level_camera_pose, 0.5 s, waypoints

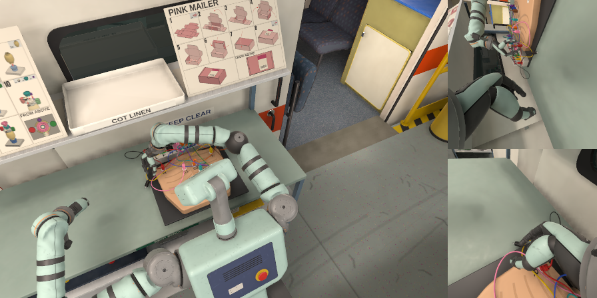R -320 984 705, 6 85 -53, -80 36 48, 16, tips 12 19 104, 13 59 105, 6 37 62. L -535 917 513, -53 73 43, -64 0 -77, 16, tips 13 -19 105, 13 -59 105, 5 -36 62. Base. Camera 1096, -1 76 65, 100 2 0
R420746426506585447420536548016t500500500i500500500m500500500 L366729378447573543436500423016t500500500i500500500m500500500 B500500500

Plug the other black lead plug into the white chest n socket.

R410757433505579439422541547017 Lm500500499
